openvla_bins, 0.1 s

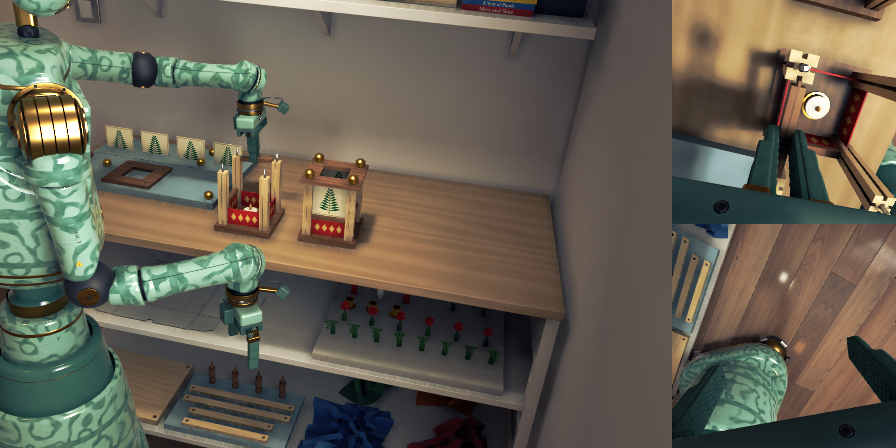R -200 262 1415, -6 88 47, 46 44 -77, 110. L -217 -179 1753, 1 89 45, -20 45 -87, 11. Base. Camera 1625, 6 -88 -47

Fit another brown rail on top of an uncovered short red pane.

128 128 128 128 128 128 255 128 129 128 128 127 130 0 128 128 128
